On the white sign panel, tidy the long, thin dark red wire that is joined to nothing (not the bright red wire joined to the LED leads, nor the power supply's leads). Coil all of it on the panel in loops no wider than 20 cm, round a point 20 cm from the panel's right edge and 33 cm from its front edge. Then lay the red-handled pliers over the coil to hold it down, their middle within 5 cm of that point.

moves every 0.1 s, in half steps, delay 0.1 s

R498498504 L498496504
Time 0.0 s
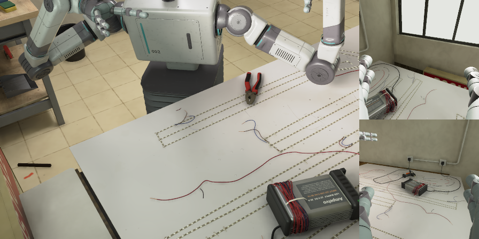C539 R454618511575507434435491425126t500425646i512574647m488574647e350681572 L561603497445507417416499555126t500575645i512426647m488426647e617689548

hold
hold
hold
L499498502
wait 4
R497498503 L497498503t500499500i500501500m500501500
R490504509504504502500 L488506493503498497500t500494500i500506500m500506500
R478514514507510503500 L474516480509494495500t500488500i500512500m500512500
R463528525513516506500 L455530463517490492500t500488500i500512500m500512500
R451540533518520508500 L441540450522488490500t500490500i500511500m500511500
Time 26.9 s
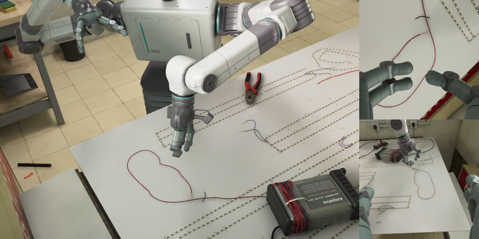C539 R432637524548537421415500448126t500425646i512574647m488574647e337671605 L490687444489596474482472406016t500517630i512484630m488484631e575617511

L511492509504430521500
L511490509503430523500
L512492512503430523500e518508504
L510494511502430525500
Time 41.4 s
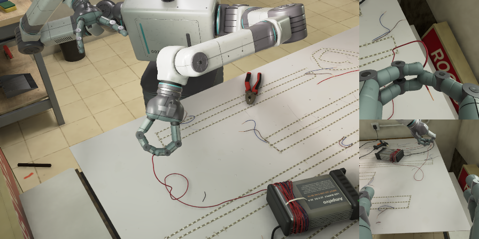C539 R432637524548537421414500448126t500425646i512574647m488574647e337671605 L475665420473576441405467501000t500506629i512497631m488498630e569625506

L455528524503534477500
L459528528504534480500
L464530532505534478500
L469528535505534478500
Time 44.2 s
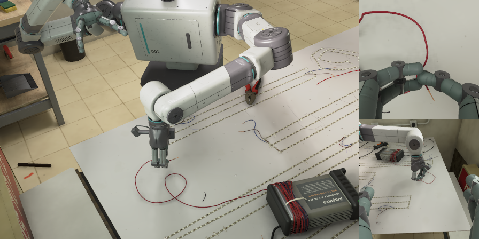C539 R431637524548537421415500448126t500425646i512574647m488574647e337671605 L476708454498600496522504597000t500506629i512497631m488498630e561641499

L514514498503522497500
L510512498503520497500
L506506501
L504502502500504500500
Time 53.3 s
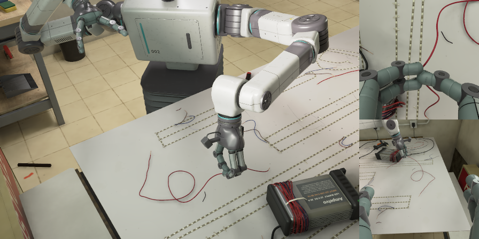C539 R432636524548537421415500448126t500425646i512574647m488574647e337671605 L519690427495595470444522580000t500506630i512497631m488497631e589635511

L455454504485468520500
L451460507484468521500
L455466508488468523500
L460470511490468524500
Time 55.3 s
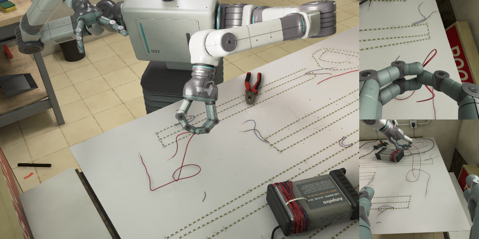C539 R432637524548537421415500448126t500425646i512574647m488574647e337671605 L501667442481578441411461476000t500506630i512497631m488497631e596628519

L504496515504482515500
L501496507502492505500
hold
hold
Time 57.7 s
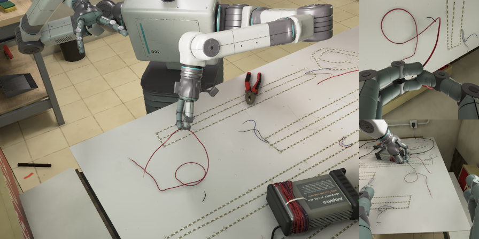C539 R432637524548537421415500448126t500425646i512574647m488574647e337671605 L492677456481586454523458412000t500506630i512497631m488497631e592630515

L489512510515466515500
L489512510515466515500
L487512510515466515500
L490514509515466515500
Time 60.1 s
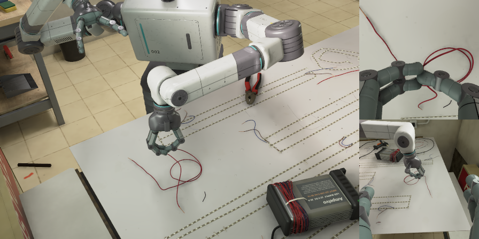C539 R432637524548537421415500448126t500425646i512574647m488574647e337671605 L476702459493599489596509527000t500506630i512497631m488497631e566636501

L480524491512474499500e435442504
Re503506493 L483522488510476498500e424422513
L486520487508476497500e424434514
Re500506496 L488524488508476497500e424458513
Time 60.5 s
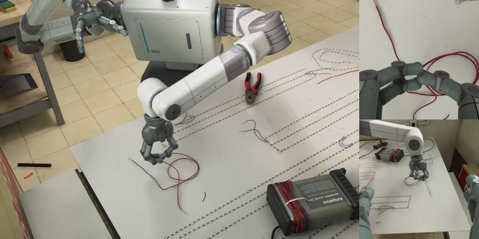C539 R431636524548537421414500448126t500425646i512574647m488574647e337671605 L472707457496600495590505543000t500506630i512497631m488497631e556626502

L491526490505478498500e431468513
L494528493503478497500e433478512
L497514497503486499500e457486509
L502504501500494500500
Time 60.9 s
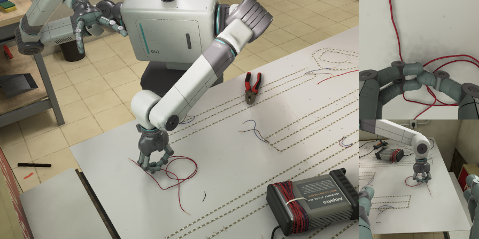C539 R431637524548537421415500448126t500425646i512574647m488574647e337671604 L470713454500600499581501559000t500506630i512497631m488497631e540617506

L504498502
L503498503
hold
hold
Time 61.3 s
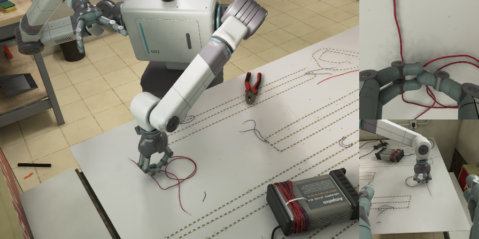C539 R432637524548537421415500448126t500425646i512574647m488574647e337671604 L470714454500600499580501559000t500506630i512497631m488497631e540617506

Lt500497498i500503498m500502498
Lt500502499i500497499m500497499
Lt500508500i500491500m500491500
Lt500511500i500487500m500488500
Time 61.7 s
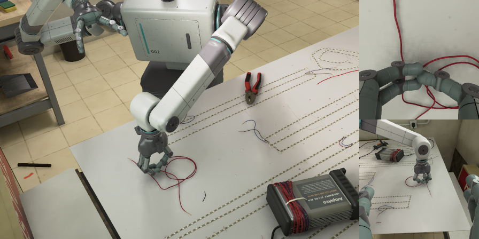C539 R431637524548537421415500448126t500425646i512574647m488574647e337671604 L470714454500600499580501559000t500507629i512496630m488496630e540617506

hold
Li500494500
Lm500497500
hold
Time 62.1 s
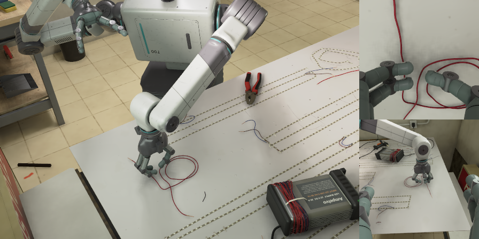C539 R431637524548537421415500448126t500425646i512574647m488574647e337671604 L470714454500600499580501559016t500517630i512484631m488484631e540617506

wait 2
L502490501
L502476501
L504456502499502502500
L511432505494506504500e528478510
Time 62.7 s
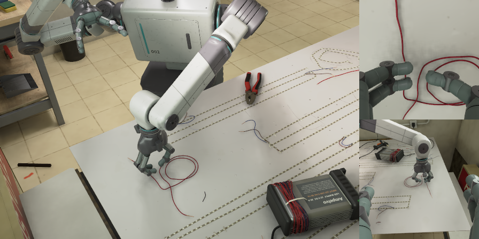C539 R431637524548537421415500448126t500425646i512574647m488574647e337671604 L470711454499600499581501559016t500517630i512484631m488484631e540616507

L518414508486512507500e551466518
L531402509473520512500e582458527
L539408511463528514500e600466531
L543424510459530515500e608478532
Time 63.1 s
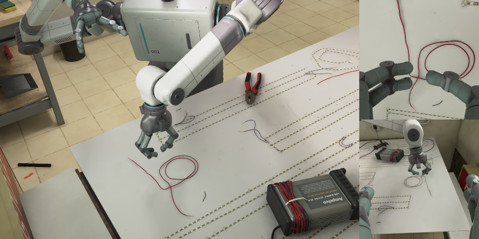C539 R431637524548537421415500448126t500425646i512574647m488574647e338671604 L473694455493599486586513549016t500517630i512484631m488484631e551608511

L539446511460528511500e591488531
L528466510468522508500
L518482508481514503500
L509490504493506501500
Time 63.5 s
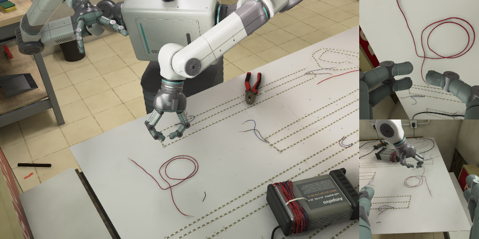C539 R432637524548537421415500448126t500425646i512574647m488574647e337671604 L480684456481591464592530527016t500517630i512484631m488484631e572604519

hold
L501498503500500500500
hold
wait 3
L504496500
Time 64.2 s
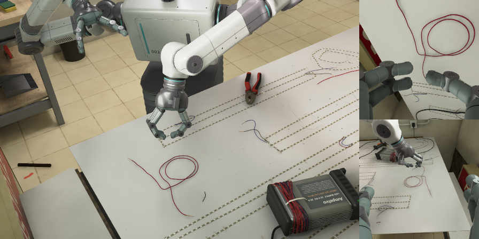C539 R432637524548537421415500448126t500425646i512574647m488574647e337671604 L480684456480591463592530526016t500517630i512484631m488484631e572604520

hold
hold
hold
L495506502504496500500
L485516500510494498500
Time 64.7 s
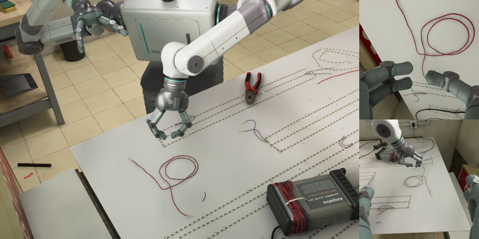C539 R432637524548537421415500448126t500425646i512574647m488574647e337671604 L481684456480591463592530526016t500517630i512484631m488484631e572604520

L473532497517490497500e447512472
L465544495522486494500e429516467
L460554497526484492500e416524463
L455558498528482491500e408534461
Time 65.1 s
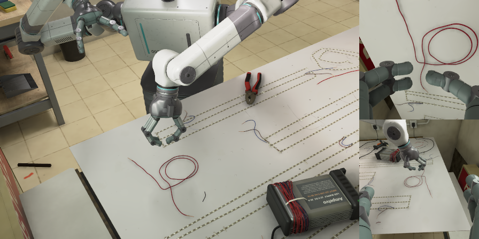C539 R432637524548537421414500448126t500425646i512574647m488574647e337671604 L476690456485595472590524535016t500517630i512484631m488484631e563605515

L456566496528480491500e403544462
L457570494526480490500e402552465
L462566496522484490500e413556470
L470558500519488491500e429554477
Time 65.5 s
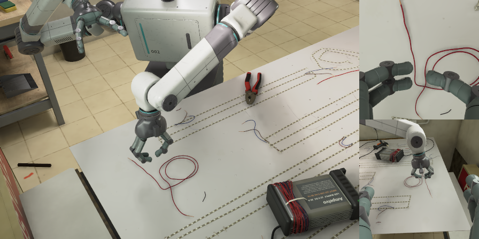C539 R431637524548537421414500448126t500425646i512574647m488574647e337671604 L467704455495599490586509550016t500517630i512484631m488484631e545613508

L482544501511492494500
L493538501505496498500
L500530500
L502526501
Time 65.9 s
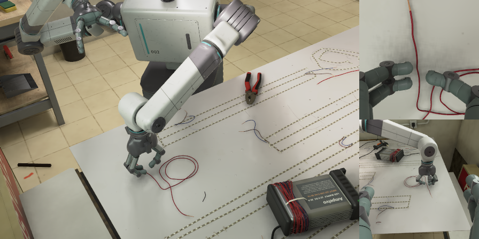C539 R431637524548537421415500448126t500425646i512574647m488574647e337671604 L462714455500600500583500556016t500517630i512484631m488484631e535621505

L502514501
hold
Lt500496500i500502500m500503500
Lt500494500i500505500m500505500
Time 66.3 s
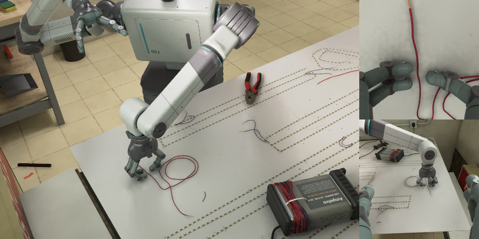C539 R431637524548537421415500448126t500425646i512574647m488574647e337671604 L462718455500600500583500556015t500517629i512485630m488484630e534622504

hold
Li500504500m500505500
Lt500497501i500504501m500504501
Li500504501m500504501
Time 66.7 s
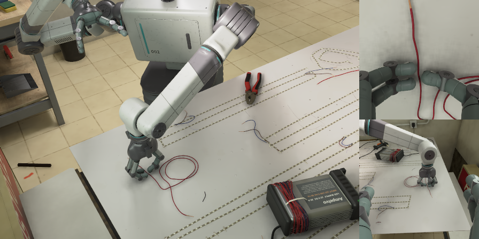C539 R431637524548537421415500448126t500425646i512574647m488574647e337671604 L462718454500600500583500556004t500511629i512489630m488490630e534623504

Lt500497501i500504501m500504501
Lt500496500i500505500m500505500
Lt500496500i500505500m500505500
Lt500496500i500505500m500505500
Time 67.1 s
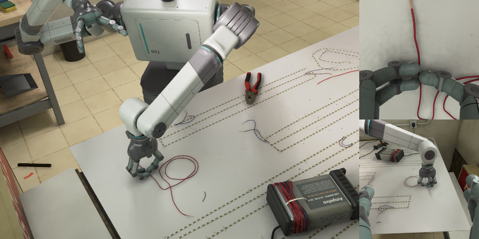C539 R431637524548537421415500448126t500425646i512574647m488574647e337671604 L462718454500600500583501556000t500507629i512494630m488495630e534623504

Lt500496500i500505500m500505500
Lt500496500
Lt500498499i500502499m500502499
Lt500496497i500504497m500504497
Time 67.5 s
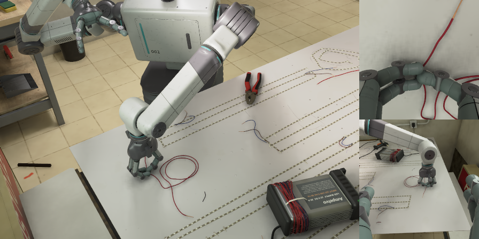C539 R431637524548537421415500448126t500425646i512574647m488574647e337671604 L462718454500600500583501556000t500506630i512497631m488497631e534622504

hold
Li500504498m500504498
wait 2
L503484503
L503468503
L504460502
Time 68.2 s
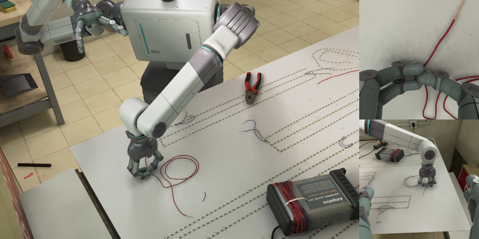C539 R431637524548537421415500448126t500425646i512574647m488574647e337671604 L462716455500600500583500556000t500506630i512497631m488497631e535621505

L504466502497500501500
L505476504497504501500
L505482504497510503500
L507484505497518503500e518506495
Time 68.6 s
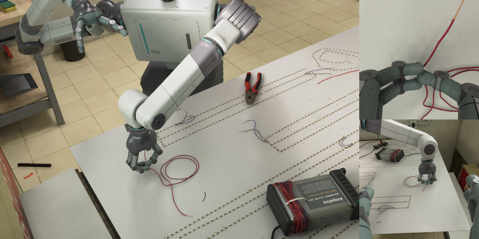C539 R431637524548537421415500448126t500425646i512574647m488574647e337671604 L462711455499600498584501555000t500506630i512497631m488497631e536618506

L507484505495524502500e516508494
L508486508496532500500
L507486510496538500500e520510494
L507488510496540500500e526518490
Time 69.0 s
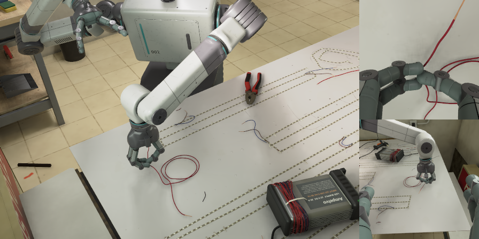C539 R431637524548537421415500448126t500425646i512574647m488574647e337671604 L463708456498600496593504537000t500506630i512497631m488497631e541618506

L509492509496540500500
L508492506496540500500
L508490508496540498500
L508492508498540499500e517520490
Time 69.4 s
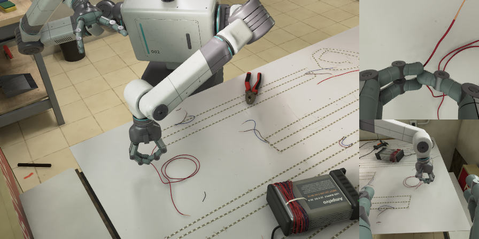C539 R432637524548537421415500448126t500425646i512574647m488574647e337671604 L464707457496600493599505510000t500506630i512497631m488497631e546620505

L509492509496540498500e520524489
L510494507496540498500
L509494509496542498500
L509496509497542497500
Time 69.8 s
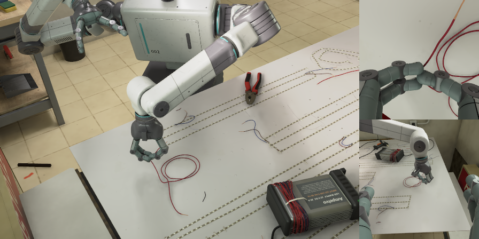C539 R432637524548537421415500448126t500425646i512574647m488574647e337671605 L465705458495600492598503481000t500506630i512497631m488497631e550622504

L510496507497540497500
L509494509497540497500
L511496509497540497500
L512496507499540497500
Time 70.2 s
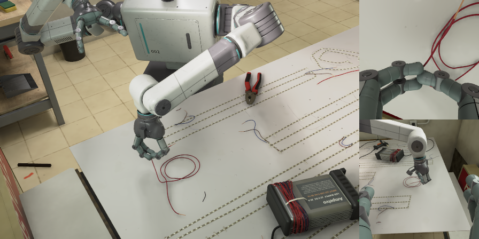C539 R431637524548537421415500448126t500425646i512574647m488574647e337671605 L466705459495600492590501457000t500506630i512497631m488497631e552623504

L513498506499540497500
L513498506497542497500
L511498505497540497500
L511498505499540497500
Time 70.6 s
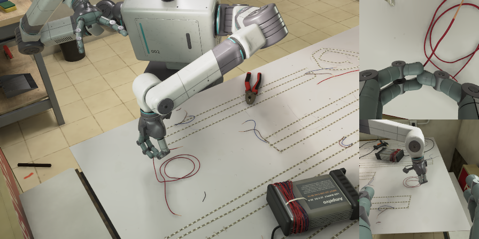C539 R431637524548537421415500448126t500425646i512574647m488574647e337671605 L469705460495600492571498430000t500506630i512497631m488497631e556624503

L511498505499542497500
L514498504497542497500
L514498504497540497500
L512498503497540497500
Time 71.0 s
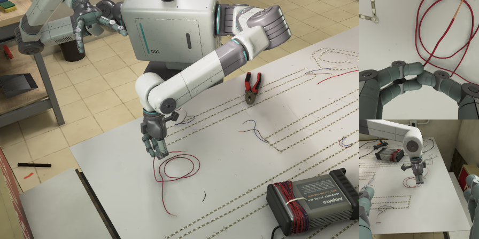C539 R431637524548537421415500448126t500425646i512574647m488574647e337671605 L471705461495600492548495412000t500506630i512497631m488497631e558626503

L511498500499540497500e503504499
L512498499499542497500
L513498499499542497500
L513498499498542495500
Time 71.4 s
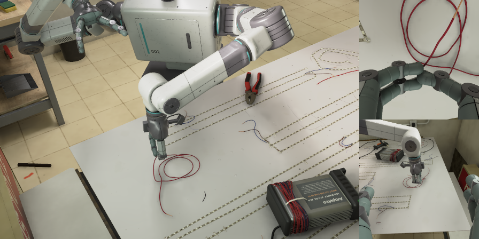C539 R431637524548537421415500448126t500425646i512574647m488574647e337671605 L472705461495600492525494403000t500506630i512497631m488497631e559626503

L512498497497540497500
L511498496499540497500
L512500497499540497500
L512500497498538495500
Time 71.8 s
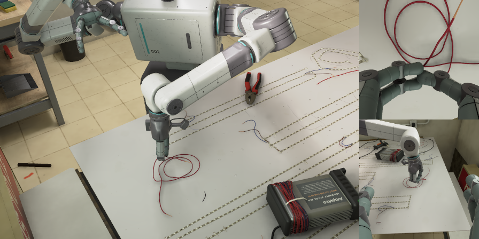C539 R431637524548537421415500448126t500425646i512574647m488574647e337671605 L475706460495600493495493400000t500506630i512497631m488497631e561627503

L513498495497540497500
L512498492499540497500
L512498492499538497500
L512500492500538496500
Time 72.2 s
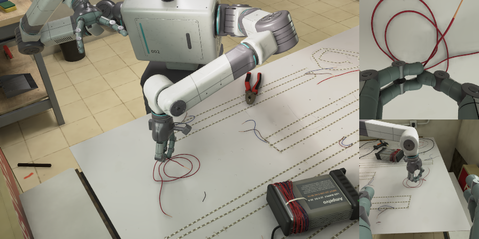C539 R431637524548537421415500448126t500425646i512574647m488574647e337671605 L477706458496600493464492407000t500506630i512497631m488497631e563630503

L513500490500538496500
L511500490499538497500
L512500488499536497500
L512502488501536498500e495510496
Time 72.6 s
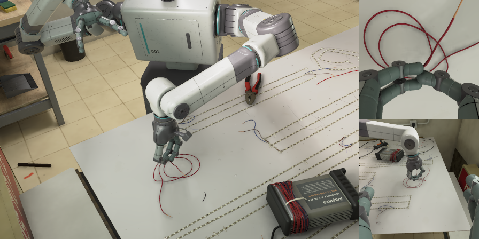C539 R431637524548537421415500448126t500425646i512574647m488574647e337671605 L479707456497600494440493420000t500506630i512497631m488497631e564632502

L512502488502534496500e491506496
L512504488502536496500
L510502487501536498500
L509504489501536498500
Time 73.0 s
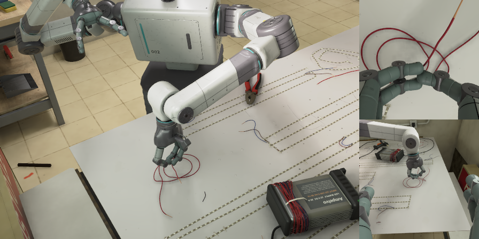C539 R431637524548537421415500448126t500425646i512574647m488574647e337671604 L481708453498600496422496437000t500506630i512497631m488497631e564633502

L510504487502534496500
L509506489502534496500
L509506489501534498500
L509508489503534499500
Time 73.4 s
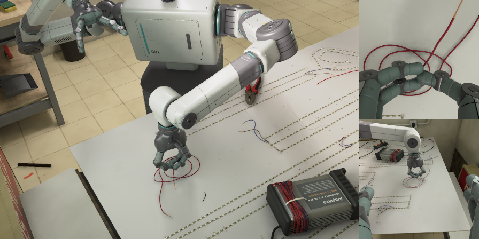C539 R432637524548537421415500448126t500425646i512574647m488574647e337671604 L483709450499600498409498458000t500506630i512497631m488497631e563635501

L509506489503534499500
L506506492503532499500
L505508493501532498500
L505508493501532498500
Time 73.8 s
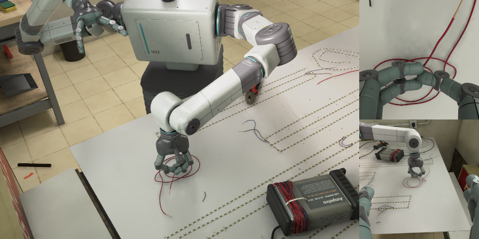C539 R432637524548537421415500448126t500425646i512574647m488574647e337671604 L484711448499600500402499481000t500506630i512497631m488497631e562638500

L504508495501532498500
L503508497500532500500
L504508500500530500500
L504504500500520500500
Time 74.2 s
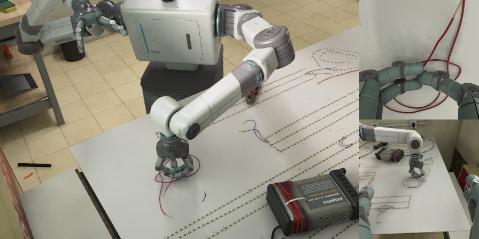C539 R431637524548537421415500448126t500425646i512574647m488574647e337671604 L484714447500600500400500504000t500506630i512497631m488497631e561640500

hold
hold
hold
Lt500497498i500502498m500502498
Lt500503499i500496499m500496499
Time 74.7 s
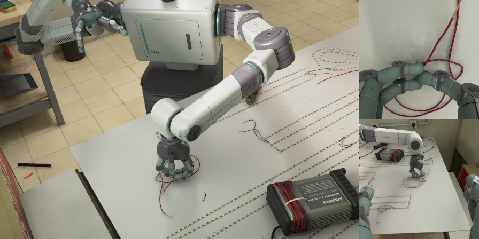C539 R432637524548537421415500448126t500425646i512574647m488574647e337671604 L485714447500600500401500510000t500506630i512497631m488497631e561640499

Lt500509499i500489499m500489499
Lt500511500i500487500m500487500
hold
hold
